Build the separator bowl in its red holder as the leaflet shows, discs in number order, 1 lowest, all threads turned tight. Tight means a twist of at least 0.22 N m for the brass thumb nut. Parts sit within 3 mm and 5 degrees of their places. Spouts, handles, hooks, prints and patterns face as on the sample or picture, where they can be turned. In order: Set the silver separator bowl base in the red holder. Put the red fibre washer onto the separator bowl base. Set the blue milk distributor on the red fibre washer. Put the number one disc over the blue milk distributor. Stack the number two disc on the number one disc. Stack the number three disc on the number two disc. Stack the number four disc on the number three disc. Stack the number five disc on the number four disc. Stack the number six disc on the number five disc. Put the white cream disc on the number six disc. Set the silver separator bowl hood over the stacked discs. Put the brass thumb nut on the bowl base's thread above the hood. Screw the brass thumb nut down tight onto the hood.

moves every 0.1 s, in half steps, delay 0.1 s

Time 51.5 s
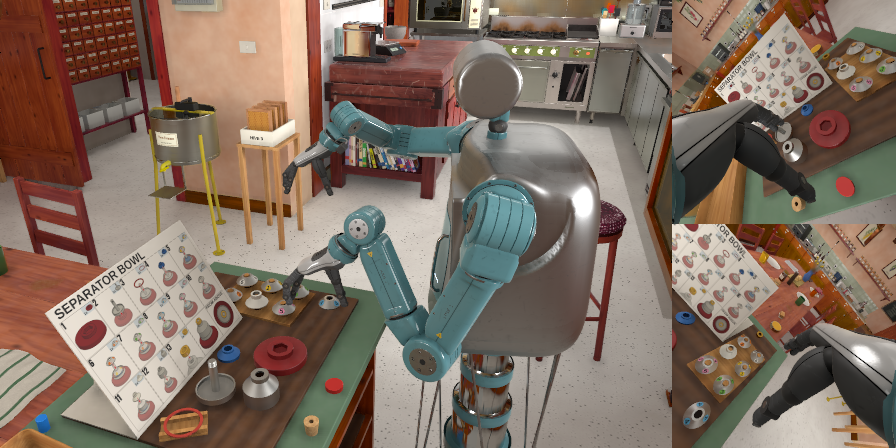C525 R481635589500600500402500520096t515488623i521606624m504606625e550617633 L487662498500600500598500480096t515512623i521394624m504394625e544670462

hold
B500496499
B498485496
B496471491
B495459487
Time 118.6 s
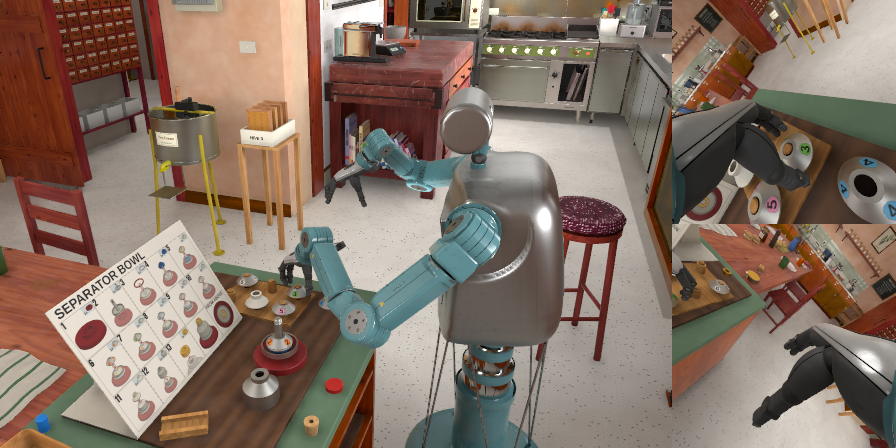C525 R508670647500600500405500530096t515488623i521606624m504606625e574663683 L471708584500600500567500426073t515497625i521409626m504409626e514684503

hold
L500504500
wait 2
Lt500499500i500501500m500503500
Lt500496500i500503500m500505500
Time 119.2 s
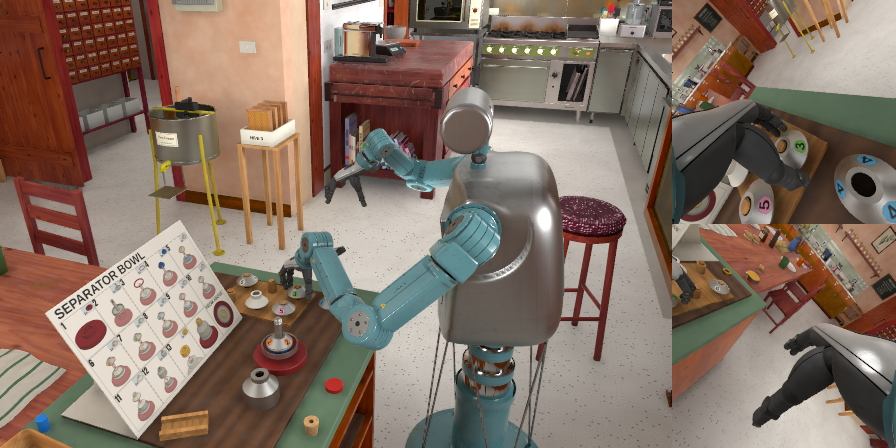C525 R508670647500600500405500530096t515488623i521606624m504606625e574663683 L471711584500600500567500426073t515497625i521409626m504409626e515685502

hold
L501500503i500503500m500505500
Lt500497500i500504500m500505500
Lt500497500
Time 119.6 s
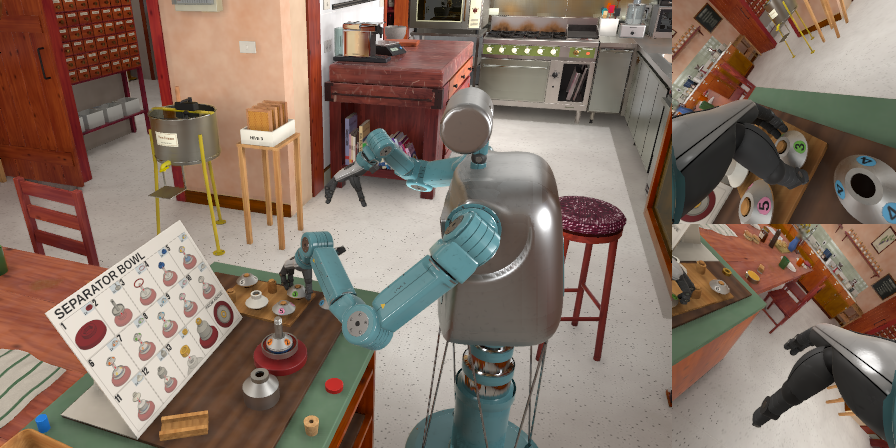C525 R508670647500600500405500530096t515488623i521606624m504606625e574663683 L471711584500600500567500426065t516494625i521412626m504415626e515685502

Lt500497500i500503500m500502500
Lt499500500i500499500
Lt500496500i500501500m500502500
Lt500495500i500502500
Lt500494500i500503500m500503500
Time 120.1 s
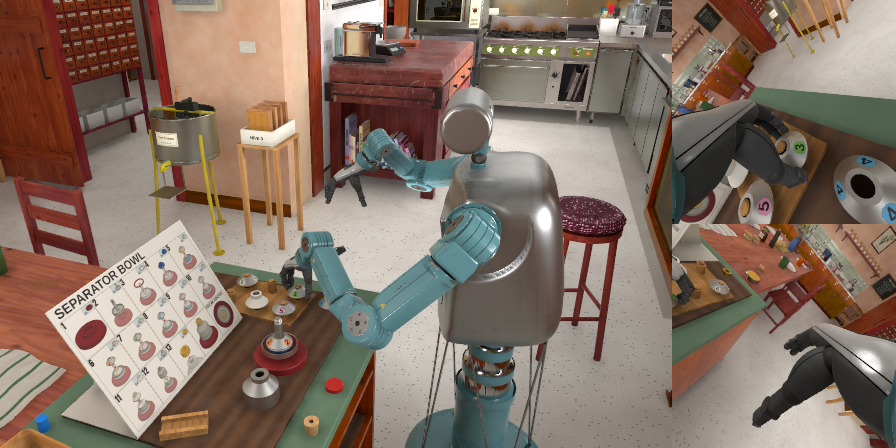C525 R508670647500600500405500530096t515488623i521606624m504606625e574663683 L471711584500600500567500426062t515493625i521415626m504417626e515685503

Lt500494500i500504500m500504499
Lm500505499
hold
hold
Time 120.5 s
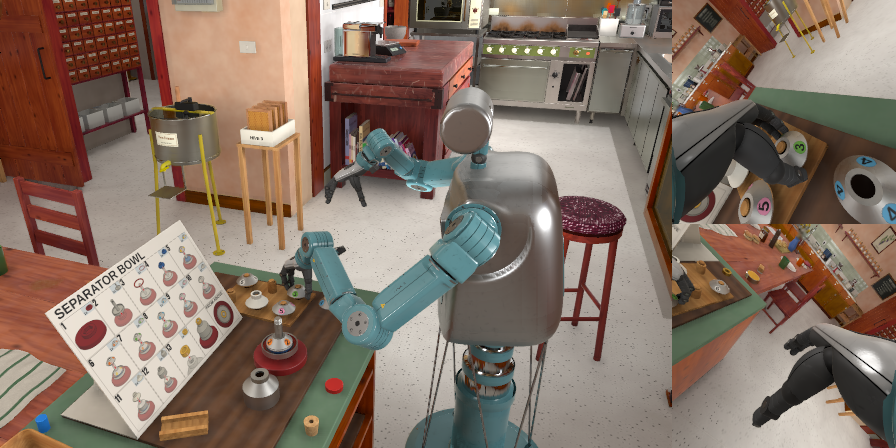C525 R508670647500600500405500530096t515488623i521606624m504606625e574663683 L471711584500600500567500426059t515491625i521417626m504417625e515685503

L500476500500506500500
L499448497500512500500
L499422493500518500500
L498408486499522497500
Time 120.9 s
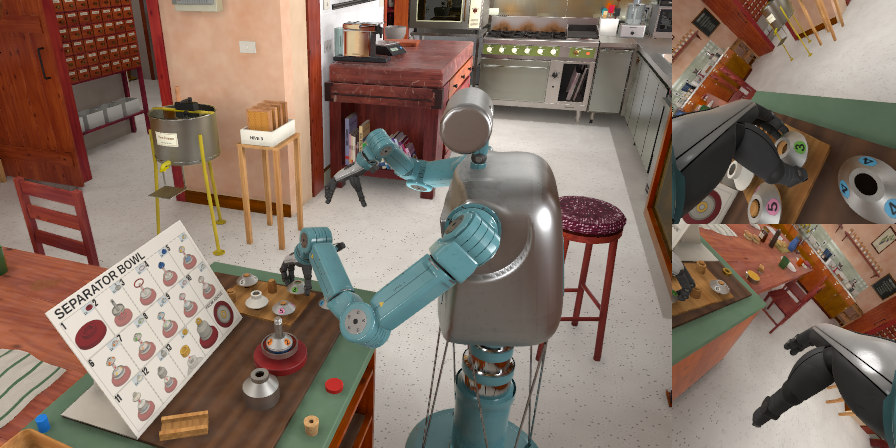C525 R508670647500600500405500530096t515488623i521606624m504606625e574663683 L471704584500600500563500422059t516491625i521417626m504417625e512681502

L495408466498526499500
L491420442500528500500
L489442423500530500500
L487464411500532500500
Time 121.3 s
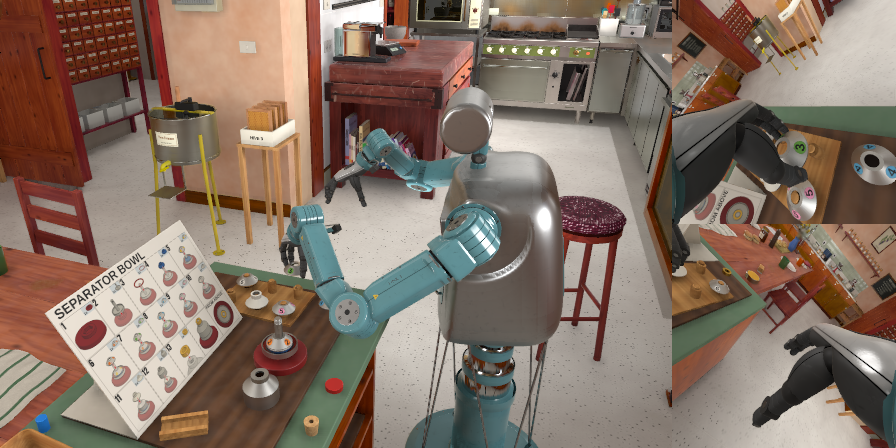C525 R508670647500600500405500530096t515488623i521606624m504606625e574663683 L470687577500600500549500413059t516491625i521417626m504417625e507674498

L486484403501530498500
L485496396499528497500
L484500394498526499500
L486500394500524500500
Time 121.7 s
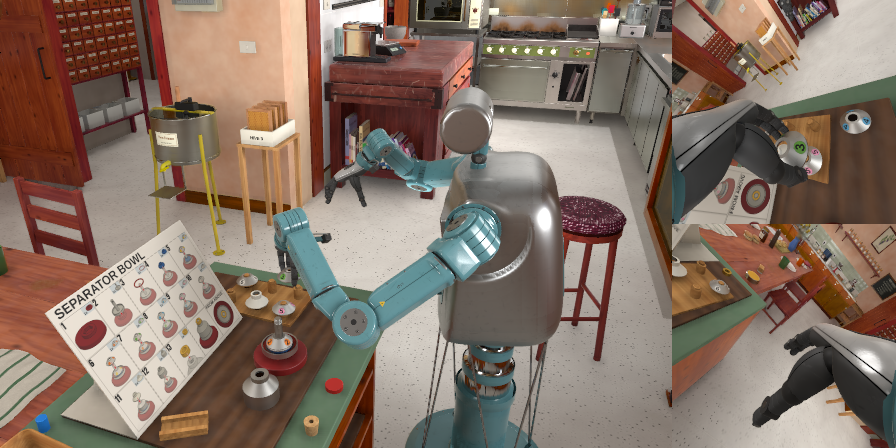C525 R508670647500600500405500530096t515488623i521606624m504606625e574663683 L468682556500600500528500404059t516491625i521417626m504417625e508670483

L486500394500524500500
L485502396498524499500
L487506406498524499500
L489514420498524499500
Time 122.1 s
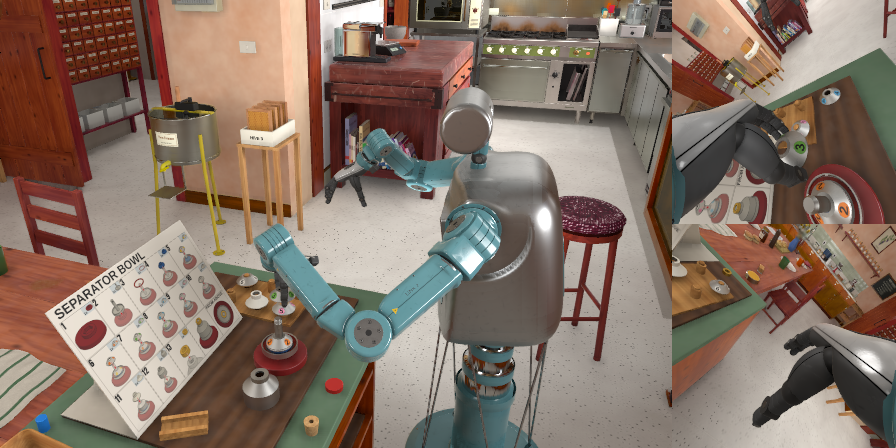C525 R508670647500600500405500530096t515488623i521606624m504606625e574663683 L464682531500600500508500400059t516491625i521417626m504417625e514666468

L492526445498520499500
L496532469500512500500
L498522486500506500500
L498508495
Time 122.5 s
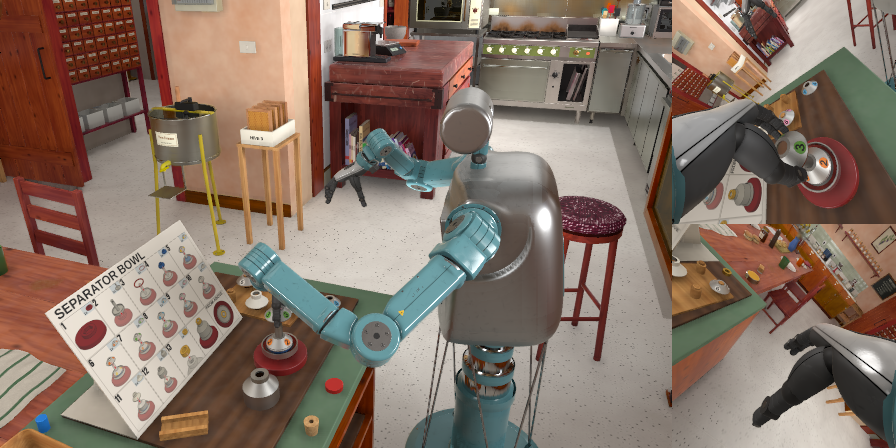C525 R508670647500600500405500530096t515488623i521606624m504606625e574663683 L463687520500600501496501400059t516491625i521417626m504417625e516665465

L500502500497500501500
hold
hold
hold
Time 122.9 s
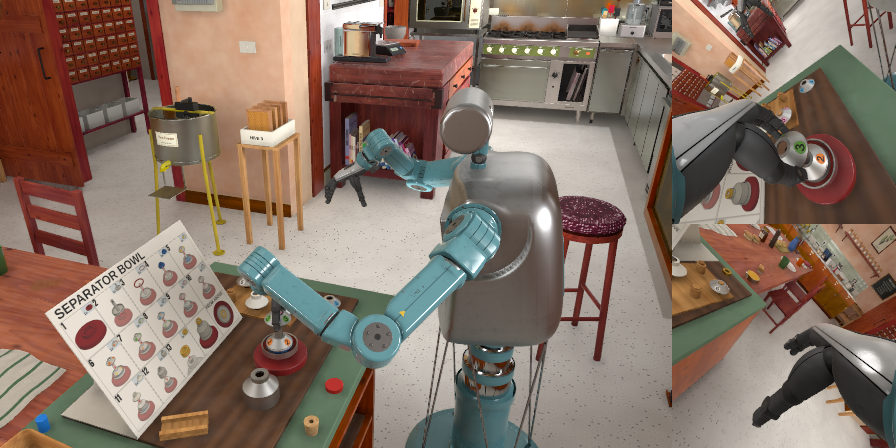C525 R508670647500600500405500530096t515488623i521606624m504606625e574663683 L463688520500600500495500400059t516491625i521417626m504417625e516666465

hold
L500506500
L500514500
L500520500
L500520500
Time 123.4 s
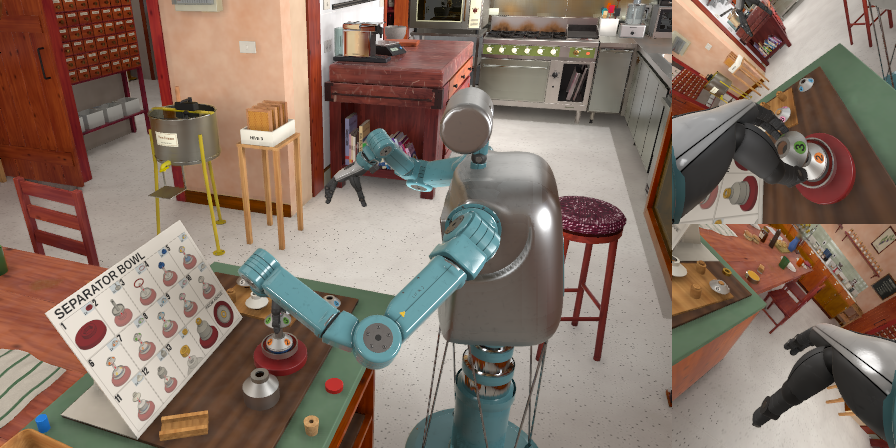C525 R508670647500600500405500530096t515488623i521606624m504606625e574663683 L463690520500600499495499400059t516491625i521417626m504417625e516666465

L500526500
L500534500
L500544500
L500546500
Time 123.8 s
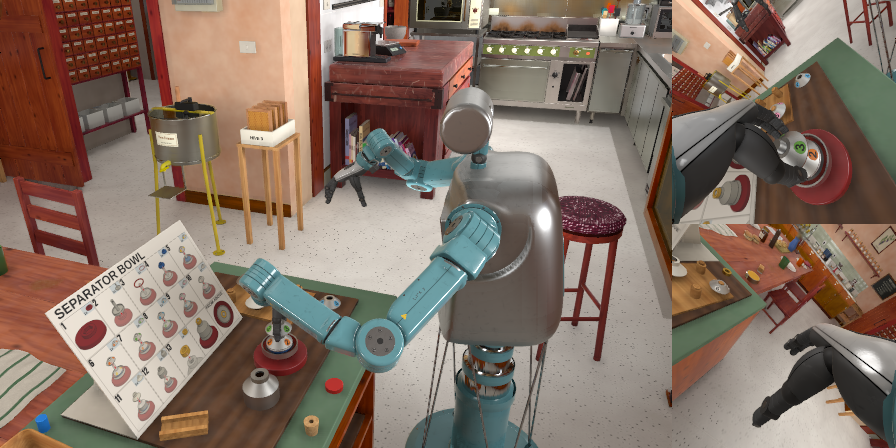C525 R508670647500600500405500530096t515488623i521606624m504606625e574663683 L463696520500600500495500400059t516491625i521417626m504417625e518668465

L500538500
L499526502
hold
L500504500
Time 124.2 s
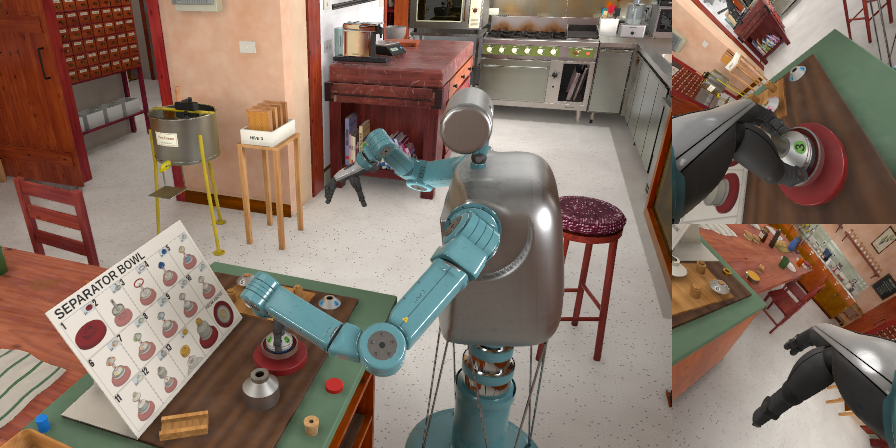C525 R508670647500600500405500530096t515488623i521606624m504606625e574663683 L463704520500600499495499400059t516491625i521417626m504417625e520671465

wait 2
Lt500495500i500502500m500503500
Lt500498500i500501500m500501500
L500498500500502500500t500501500i500499500m500499500
Lt500502500i500498500m500499500
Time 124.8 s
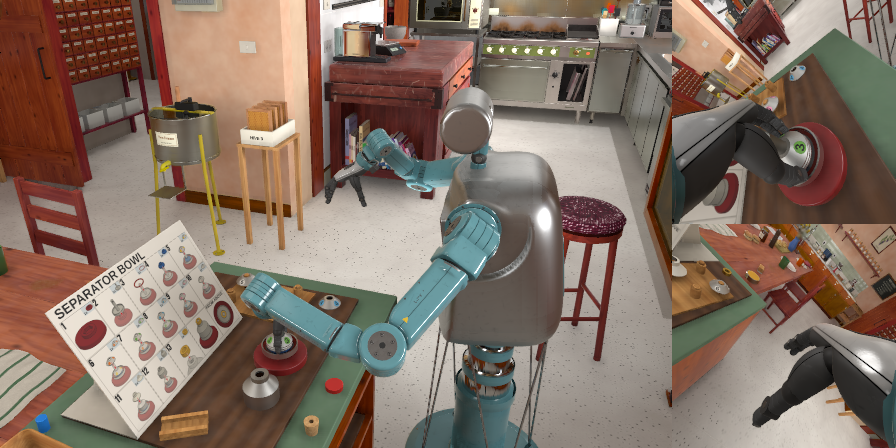C525 R508670647500600500405500530096t515488623i521606624m504606625e574663683 L463704520500600500495500400059t516491625i521417626m504417626e520671465

L500496500t500502500i500498500m500498500
L500492500501502498500t500503500i500497500m500497500
L500474500t500505500i500494500m500493500
L500454500500502500500t500503500
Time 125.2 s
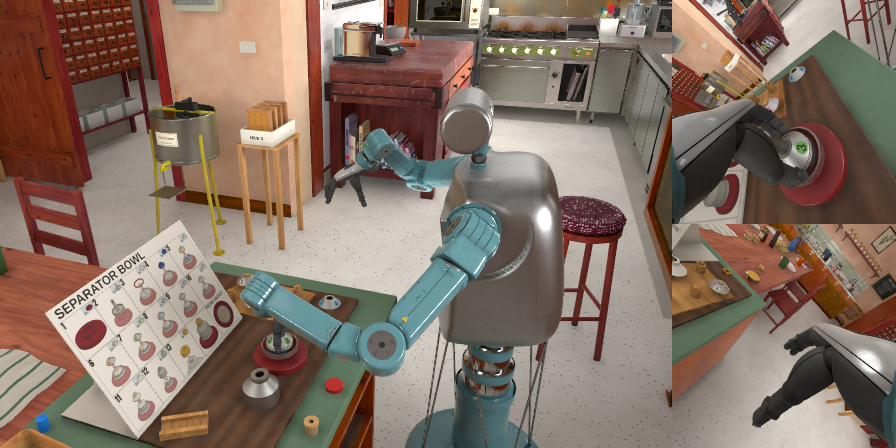C525 R508670647500600500405500530096t515488623i521606624m504606625e574663683 L463702520501600500493500400065t515494625i521414626m504414626e519670466

L500428500t500502500
L505414507500502500500
L527432531
L549464558500502500500
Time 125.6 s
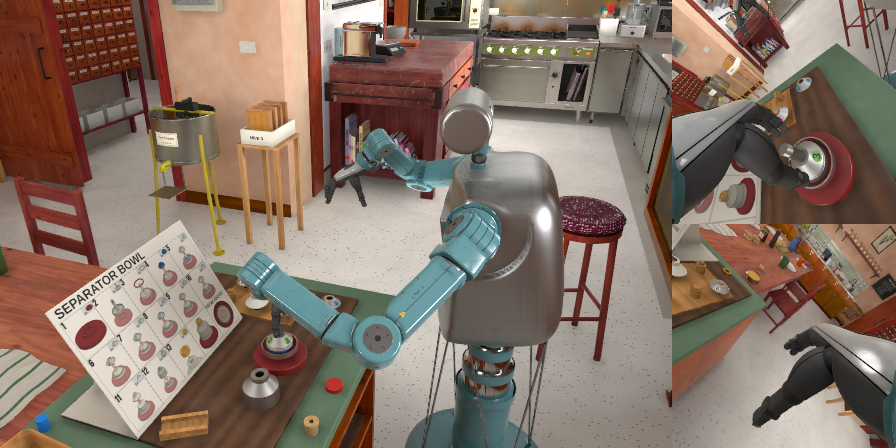C525 R508670647500600500405500530096t515488623i521606624m504606625e574663683 L463689520500600500492500400072t515497625i521410626m504409626e516666466

L559492574500504500500
L561508580
L559518583501502498500
L555520586
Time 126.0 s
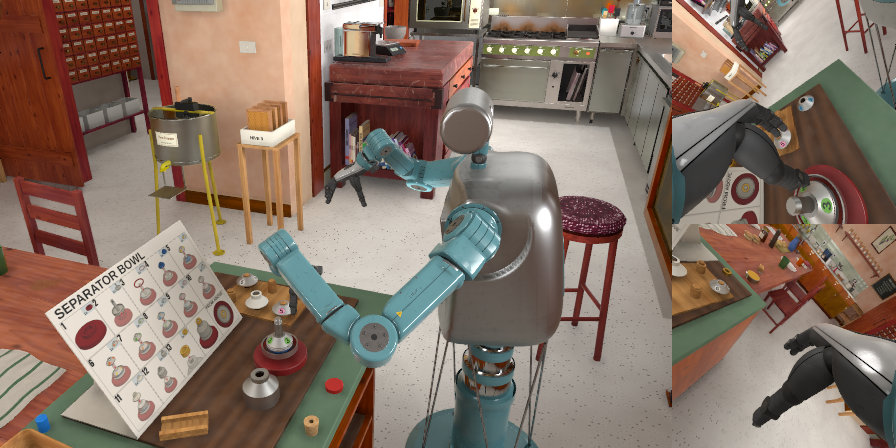C525 R508670647500600500405500530096t515488623i521606624m504606625e574663683 L475685535500600499490499400073t515497625i521409626m504409626e515669469

L547518589501504498500
L541518592
L535518596502502501500
L528520597502502501500
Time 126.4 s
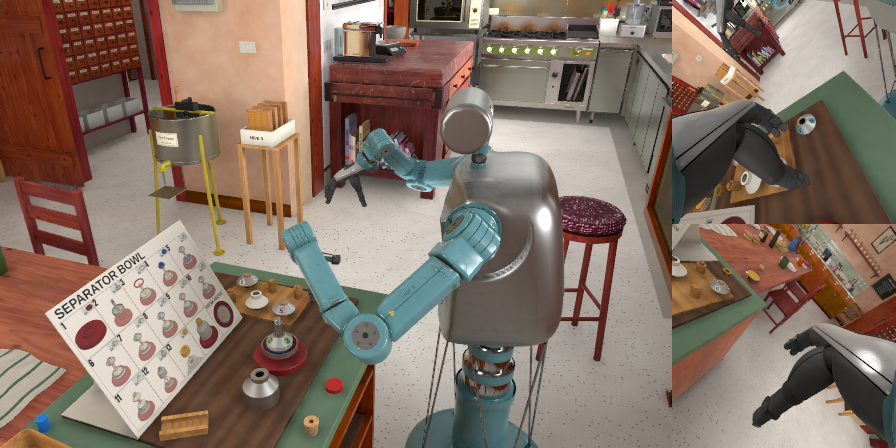C525 R508670647500600500405500530096t515488623i521606624m504606625e574662683 L486690557501600499488500401073t515497625i521409626m504409626e512675482

L523522592
L520528584500504500500
L515532559
L508532533
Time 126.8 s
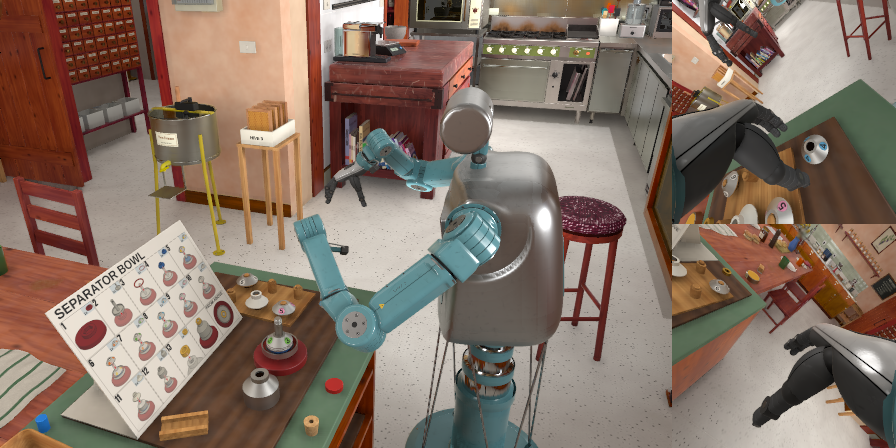C525 R508670647500600500405500530096t515488623i521606624m504606625e574662683 L490694574500600499487500401073t515497625i521409626m504409626e511678493

L504522513
hold
hold
hold
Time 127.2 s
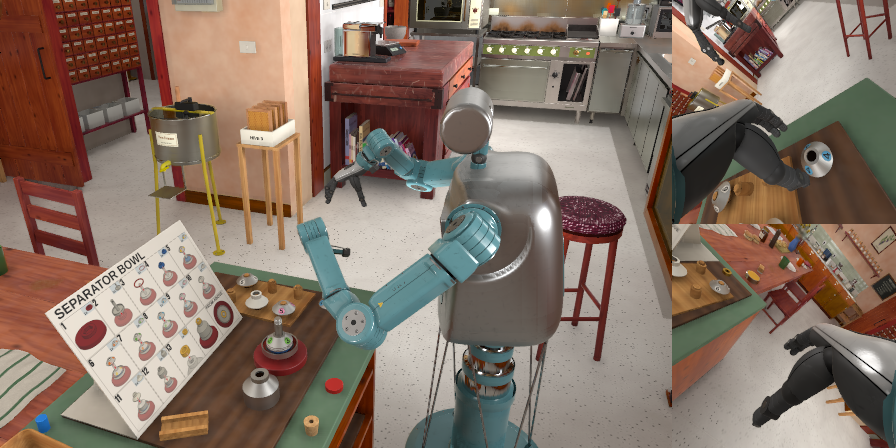C525 R508670647500600500405500530096t515488623i521606624m504606625e574663683 L492699579500600500486500401073t515497625i521409626m504409626e512680497

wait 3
Lt500501500i500499500m500501500
Lt500504500i499495500m500513497
Lt500509500i496490500m501535482
Lt500512499i495487498m501542463
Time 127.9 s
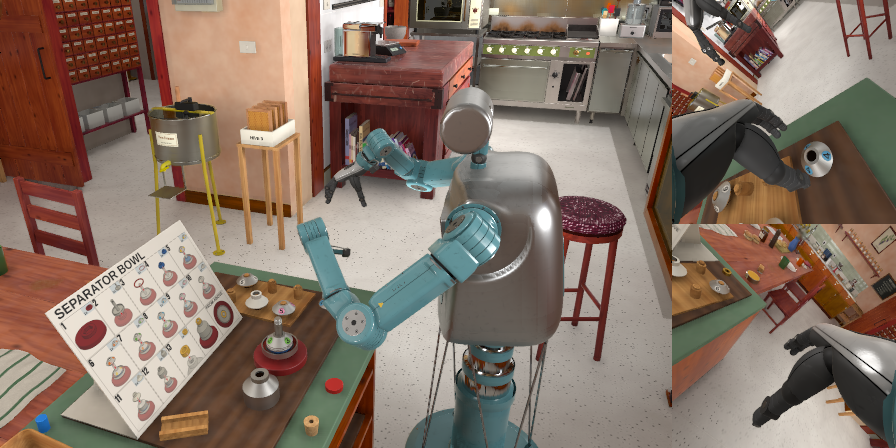C525 R508670647500600500405500530096t515488623i521606624m504606625e574663683 L491699579500600500486500401073t515500625i521406626m504416624e512680496

Lt500511498i495490498m502533454
Lm501515466
hold
Lm500501495
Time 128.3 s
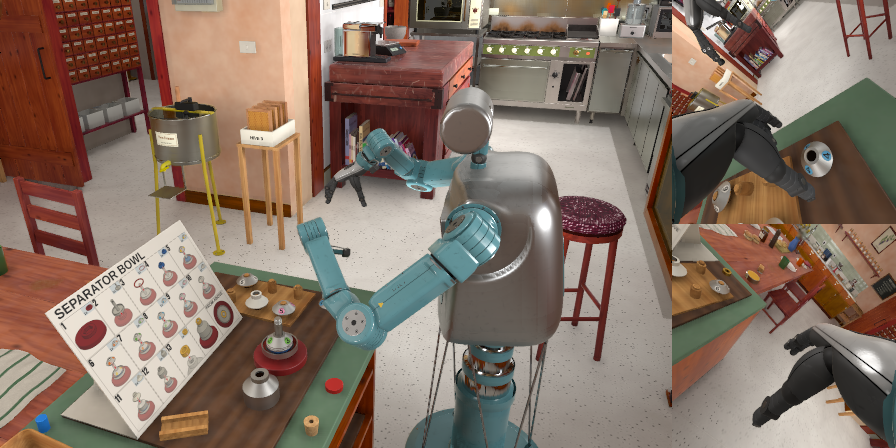C525 R508670647500600500405500530096t515488623i521606624m504606625e574663683 L491699579500600500486500401071t515511623i515395624m506456577e512680496

Lm500500498
L500504500t500491502i500509502
L500510500t500485502i500515502
L498514499t500485500i500516498
L498516499t500488495i500512493
